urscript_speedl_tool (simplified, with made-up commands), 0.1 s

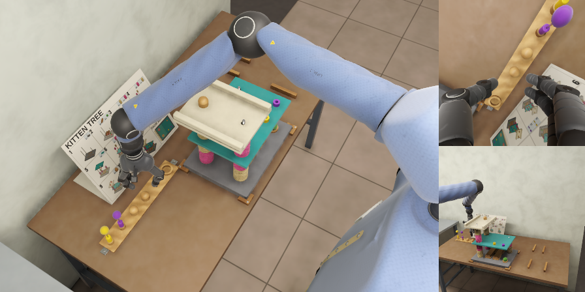R -280 1381 791, 1 100 -1, -100 1 5, 54, tips 0 -39 177, 15 37 178, -15 38 178. Base. Camera 1501, -1 83 56, 100 1 0

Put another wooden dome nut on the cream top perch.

speedl(in_tool([0.010, 0.016, 0.111, -0.02, -0.03, -0.07]), a=5)
rq_move(163)
set_thumb([0.000, 0.000, 0.000])
set_index([0.000, 0.000, 0.000])
set_middle([0.000, 0.000, 0.000])
set_base([0.000, 0.000, 0.00])
